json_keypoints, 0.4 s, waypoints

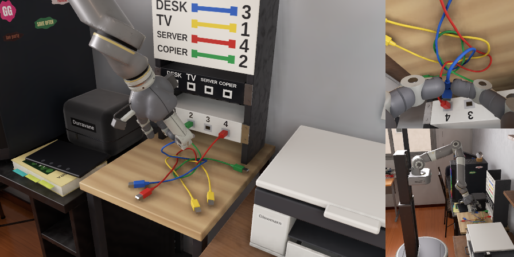R 557 -287 101, 43 -18 -89, 40 92 1, 6, tips 0 -18 159, 30 95 176, 0 11 160, -30 95 177. Camera -58 -725 495, 76 49 -44, 54 -84 0
{"arm": {"points": [505.9, -265.0, 207.1, 552.0, -298.8, 100.8, 562.5, -274.6, 101.0], "thumb": [0.0, -18.2, 158.7], "index": [30.3, 95.4, 176.5], "middle": [0.0, 11.5, 160.3], "ring": [-30.3, 95.0, 176.5]}}

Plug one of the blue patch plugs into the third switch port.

{"arm": {"points": [553.5, -288.5, 198.6, 603.8, -301.4, 90.0, 603.6, -281.4, 89.3], "thumb": [0.0, -5.5, 151.2], "index": [30.3, 95.5, 175.8], "middle": [0.0, -7.4, 148.8], "ring": [-30.3, 94.8, 176.6]}}
